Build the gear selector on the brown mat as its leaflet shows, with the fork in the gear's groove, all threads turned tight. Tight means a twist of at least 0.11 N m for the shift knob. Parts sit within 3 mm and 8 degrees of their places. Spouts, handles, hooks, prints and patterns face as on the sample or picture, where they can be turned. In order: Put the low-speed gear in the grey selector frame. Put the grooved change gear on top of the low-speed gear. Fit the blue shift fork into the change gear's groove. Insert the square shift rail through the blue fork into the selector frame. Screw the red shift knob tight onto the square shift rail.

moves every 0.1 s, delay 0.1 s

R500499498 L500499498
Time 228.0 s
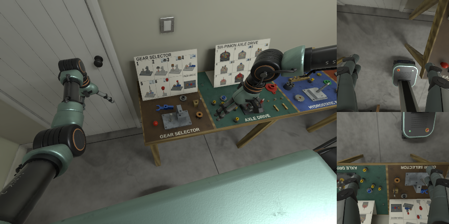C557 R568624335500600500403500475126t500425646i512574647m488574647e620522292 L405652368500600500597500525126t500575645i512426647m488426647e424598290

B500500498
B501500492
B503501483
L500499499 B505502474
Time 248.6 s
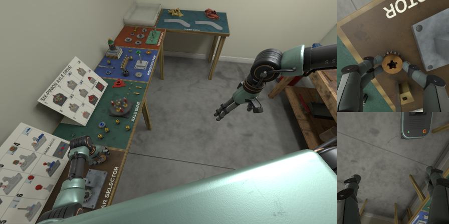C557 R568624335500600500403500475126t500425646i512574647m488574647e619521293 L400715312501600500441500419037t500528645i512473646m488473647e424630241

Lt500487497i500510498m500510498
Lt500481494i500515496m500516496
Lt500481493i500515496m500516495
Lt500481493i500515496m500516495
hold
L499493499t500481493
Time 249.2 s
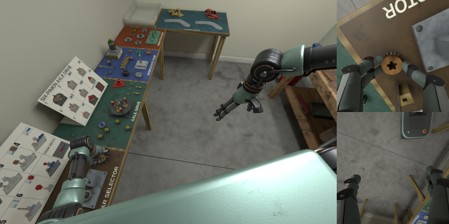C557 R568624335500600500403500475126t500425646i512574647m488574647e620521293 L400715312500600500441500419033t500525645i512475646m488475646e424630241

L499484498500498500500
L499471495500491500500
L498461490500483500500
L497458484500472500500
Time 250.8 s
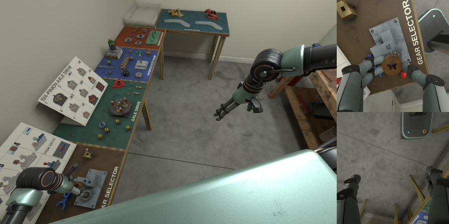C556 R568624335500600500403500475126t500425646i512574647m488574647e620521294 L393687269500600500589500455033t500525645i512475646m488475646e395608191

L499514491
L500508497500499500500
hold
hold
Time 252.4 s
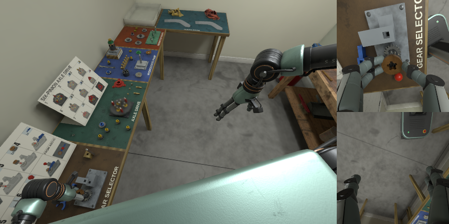C556 R568624335500600500403500475126t500425646i512574647m488574647e619521294 L392696266500600500593500463033t500525645i512475646m488475646e400612190

hold
hold
hold
L500503499
L501507499
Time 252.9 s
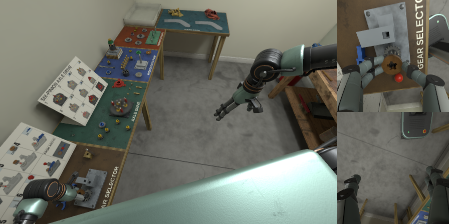C556 R568624335500600500403500475126t500425646i512574647m488574647e619521294 L392698266500600500593500463033t500525645i512475646m488475646e401613191

L501512499
L500515499
L500513499
L500509500t500485495i500512497m500512497
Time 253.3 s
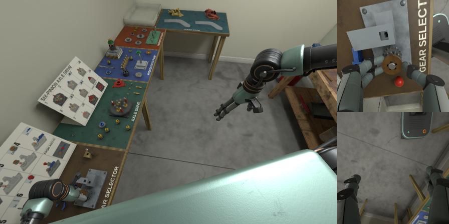C556 R568624335500600500403500475126t500425646i512574647m488574647e619521294 L392704266500600500593500463033t500525645i512475646m488475646e405617192

L500504499t500495499i500504499m500504499
L500502499t500501500i500499500m500499500
Lt500502500i500498500m500498500
Lt500503500i500497500m500497500
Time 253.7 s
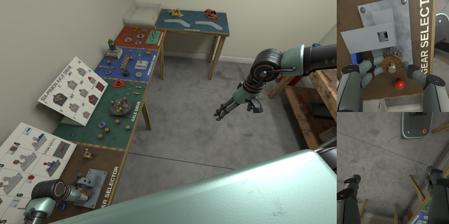C556 R568624335500600500403500475126t500425646i512574647m488574647e619521294 L392705266500600500593500463037t500527645i512474646m488473647e406617193

Lt500504500i500496500m500496500
hold
L500498499
L500494499t500501500
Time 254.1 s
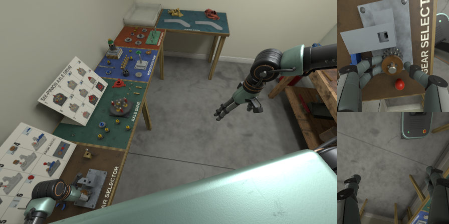C556 R568624335500600500403500475126t500425646i512574647m488574647e619521294 L392705266500600500593500463044t500531645i512470647m488470647e406617193

L500487499t500501500i500499500
L496477500
L490471503t500496500i500504500m500504500
L480476507i500503500m500503500
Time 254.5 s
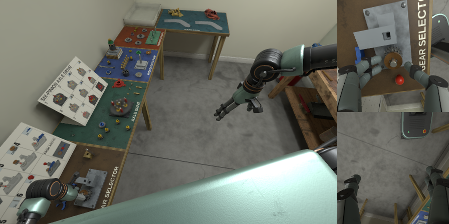C556 R568624335500600500403500475126t500425646i512574647m488574647e619521294 L390697267500600500593500463044t500531645i512470647m488470647e399612192

L471488510t500494499i500504499m500504499
L464504514t500497500i500503500m500503500
L462516515500501500500t500496500i500504500m500505500
L466523513t500496501i500504501
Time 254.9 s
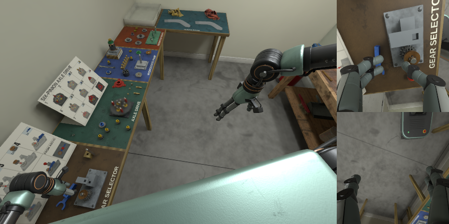C556 R568624335500600500403500475126t500425646i512574647m488574647e619521294 L376697272500600500593500462034t500525645i512475646m488475646e393612199

L474524510t500496500i500504500m500504500
L485520505t500497499
L494514501t500489497i500508498m500509498
L499507499t500498500i500502500m500501500
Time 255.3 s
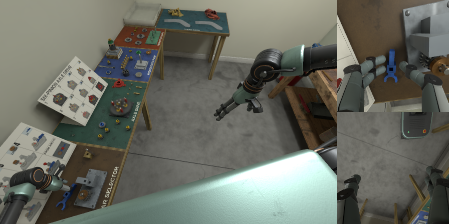C557 R568624335500600500403500475126t500425646i512574647m488574647e620521293 L369706275501600500592499462022t500519644i512479646m488480646e396617207

Lt500494499i500506499m500505499
Lt500505502i500498501m500498501
Lm500498501
Lt500505501
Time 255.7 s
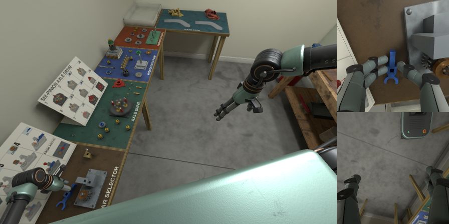C556 R568624335500600500403500475126t500425646i512574647m488574647e619521294 L369707275500600500592500462021t500519645i512481646m488481646e396617207

hold
hold
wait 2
L500503500
L500509500
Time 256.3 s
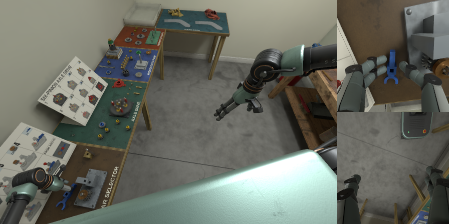C556 R568624335500600500403500475126t500425646i512574647m488574647e619521293 L369707275500600500592500462024t500521645i512480647m488480647e396617208

L500517500
L500521499t500496500i500504500m500504500
L500518499t500495500i500505500m500505500
L500512499t500495500i500505500m500505500
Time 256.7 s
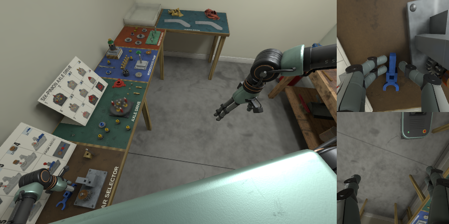C557 R568624335500600500403500475126t500425646i512574647m488574647e619521293 L368715275500600500592500462019t500519645i512482647m488483647e400621212

L501506499t500495500i500505500m500505500
Lt500495500i500505500m500505500
Lt500495500i500505500m500505500
Lt500495498i500504498m500504498
